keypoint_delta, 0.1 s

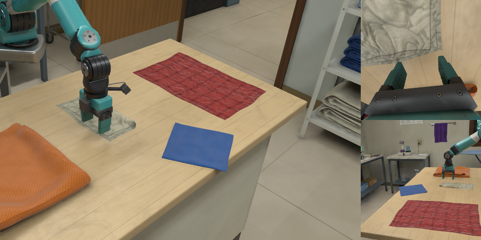R -168 777 1114, 1 100 -1, 73 -1 -69, 72. Camera 823, 7 55 83, 99 -12 0

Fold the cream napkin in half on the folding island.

R486518504491500489510500513
